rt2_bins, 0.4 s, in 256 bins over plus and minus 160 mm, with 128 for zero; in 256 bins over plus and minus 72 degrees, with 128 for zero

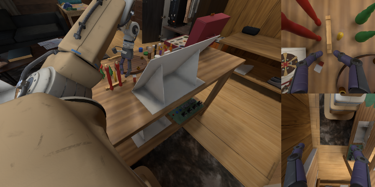R 367 -177 211, 0 0 -100, 0 100 0, 126, tips 0 -74 146, 0 74 147. L 319 572 59, -34 -13 -93, -3 99 -12, 28, tips 0 23 146, 0 -22 147. Base. Head 55 45. Camera 87 69 443, 40 58 -71, 82 -57 0

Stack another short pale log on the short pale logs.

0 128 128 128 128 128 128 0 128 128 128 128 128 128 127 128 102 128 128 128 197 128 128 128 128 128 128 128 128 128 128 128
